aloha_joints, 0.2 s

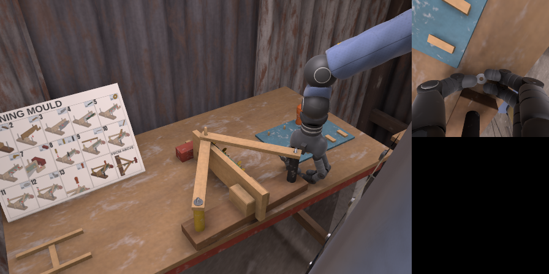R joints 89 66 -124 112 -57 -13 -67, 573 -471 822, 1 0 -100, -94 -33 -1, 11, tips 0 -17 158, 15 16 159, -15 16 159. Torso joints 832. Base. Camera 58 247 1593, 67 -45 -59, -58 -82 -3
[1.553, 1.151, -2.158, 1.957, -1.000, -0.230, -1.163, 0.07, 0.000, -0.017, 0.158, 0.015, 0.016, 0.159, -0.015, 0.016, 0.159, 0.832, 0.000, 0.000, 0.000]

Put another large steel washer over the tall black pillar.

[1.552, 1.150, -2.159, 1.956, -0.997, -0.231, -1.164, 0.00, 0.000, -0.015, 0.157, 0.015, 0.014, 0.159, -0.015, 0.014, 0.159, 0.832, 0.000, 0.000, 0.000]
